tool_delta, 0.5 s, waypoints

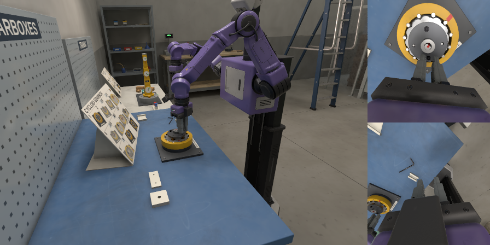R -53 312 1279, 0 100 0, 47 0 88, 26. L -19 412 846, 0 100 0, 68 0 73, 17. Base. Camera 514, -1 41 91, 100 3 0

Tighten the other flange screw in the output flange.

R500499500500500500500 L501500511500500488500 B500500500
